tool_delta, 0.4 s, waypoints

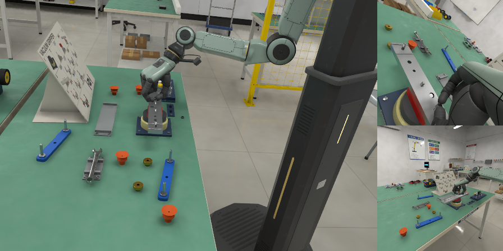R -69 537 1133, -4 100 -4, -79 -5 -61, 1, tips 22 41 128, 24 68 131, 8 54 76, -13 51 67. Base. Camera 1432, 6 48 87, 99 -11 0

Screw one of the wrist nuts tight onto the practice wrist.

R500497503501497551499t502511496i502489494m500500500r500501500 B500500500
